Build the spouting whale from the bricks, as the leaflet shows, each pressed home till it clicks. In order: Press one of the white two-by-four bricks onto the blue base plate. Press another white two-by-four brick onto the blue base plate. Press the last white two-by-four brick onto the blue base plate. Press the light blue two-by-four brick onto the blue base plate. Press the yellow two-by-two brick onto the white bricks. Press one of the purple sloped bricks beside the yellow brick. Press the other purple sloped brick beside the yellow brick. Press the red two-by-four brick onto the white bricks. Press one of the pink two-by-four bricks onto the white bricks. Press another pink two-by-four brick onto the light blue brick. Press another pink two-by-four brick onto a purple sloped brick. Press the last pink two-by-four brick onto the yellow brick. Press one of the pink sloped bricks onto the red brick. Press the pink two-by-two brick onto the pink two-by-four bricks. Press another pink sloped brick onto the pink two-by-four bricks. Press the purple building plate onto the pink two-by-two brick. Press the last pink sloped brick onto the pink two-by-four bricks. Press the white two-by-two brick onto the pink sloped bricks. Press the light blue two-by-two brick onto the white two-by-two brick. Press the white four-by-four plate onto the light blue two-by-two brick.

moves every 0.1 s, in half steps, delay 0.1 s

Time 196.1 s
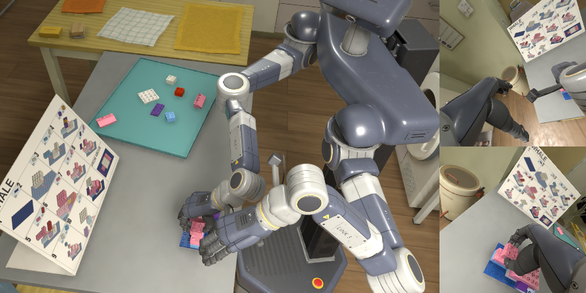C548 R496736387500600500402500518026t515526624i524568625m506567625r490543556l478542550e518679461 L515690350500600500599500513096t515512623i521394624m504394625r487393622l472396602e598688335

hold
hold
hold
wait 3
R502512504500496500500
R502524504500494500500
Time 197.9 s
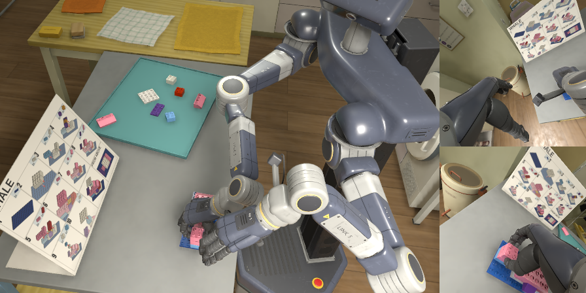C548 R496744387500600500401500515026t515526624i524568625m506567625r490543556l478542550e518682461 L515690350500600500599500513096t515512623i521394624m504394625r487393622l472396602e598688335

hold
R502510504
R502520504500500498500
R502524502
R502526502t502526492i498489497m500488497
R502528504m500488495
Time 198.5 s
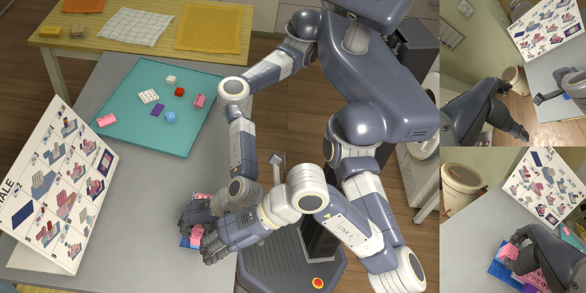C548 R496745387500600500401500515026t515526624i524567625m506566625r490543556l478542550e518683461 L516689350500600500599500513096t515512623i521394624m504394625r487393622l472396602e598688335

hold
R502520504
R502512504
R502508504
R502506504500500500500
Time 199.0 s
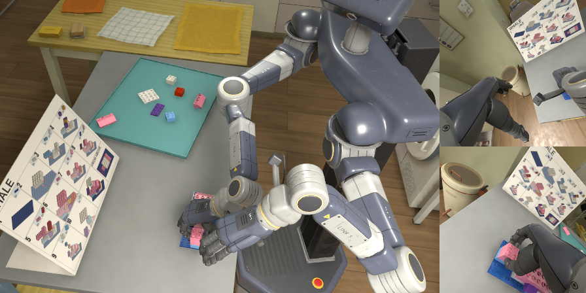C548 R496745387500600500401500515026t515526624i523567625m506567624r490543556l478542550e518683461 L516690350500600500599500513096t515512623i521394624m504394625r487393622l472396602e598688335

R504504504
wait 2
R502504504t501513497i500494499m500493498
R502502502t501500500i500499500m500499500
R502500502t500499500i500501500m500501500
R502496502t500498500i500503500m500503500
R504480502t500497500i500504500m500504500
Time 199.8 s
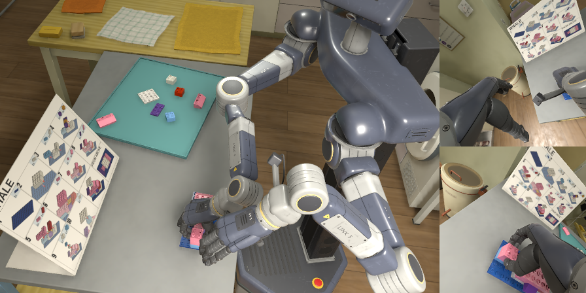C548 R496745387500600500401500515029t515524625i523568625m507568625r490543556l478542550e518683461 L515690350500600500599500513096t515512623i521394624m504394625r487393622l472396602e598688335

R502462506t500492500i500508500m500508500r500499502l500499501
R492452518500496500500t500484500i500516500m500516500r501496504l501498505
R478450532500492500500t500481499i500519500m500519500r500499505l500499504e468472532
R460466556500488500500t500486500r500499503l501499506e450474564
R444486580500486500500m500507500r500501505
